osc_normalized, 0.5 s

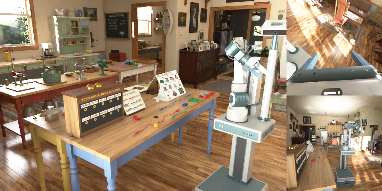R 314 224 483, -35 69 -63, 73 62 28, 110. Base. Camera 1746 679 746, -68 -68 -27, -70 71 -1

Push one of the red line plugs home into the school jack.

[0.002, -0.002, -0.001, 0.000, 0.000, 0.000, -1.00, 0.747, -0.105, -0.467]
